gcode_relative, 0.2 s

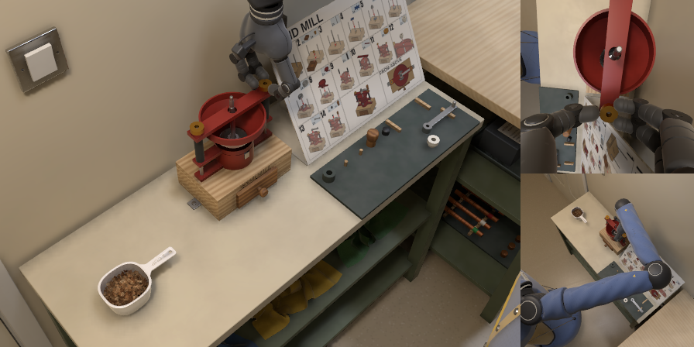R 743 -278 217, 0 -1 -100, 98 -21 0, 20, tips 0 -23 159, 15 19 161, -15 20 161. Base. Camera 243 515 1095, 34 -53 -78, -84 -55 0

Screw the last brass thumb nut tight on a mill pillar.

G91 G1 X-0.4 Y-0.3 Z-0.3 A0.2 B0.1 C7.6 S26.1
M100 (thumb) 0.0 -1.7 0.1
M100 (index) 0.0 3.2 -0.5
M100 (middle) 0.0 2.6 -0.5
